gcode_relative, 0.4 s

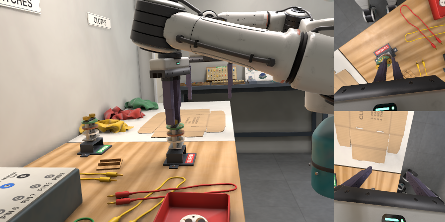R 528 -243 152, 0 0 -100, -91 -41 0, 128. L 490 56 125, 0 0 -100, -3 100 0, 18. Base. Camera 15 770 294, 56 -81 -17, -83 -56 -6

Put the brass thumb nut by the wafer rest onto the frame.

T1 G91 G1 X0.0 Y0.0 Z0.0 A0.0 B0.0 C0.0 S128.0
T2 G91 G1 X0.0 Y-0.6 Z-0.1 A0.4 B0.1 C-37.1 S33.2
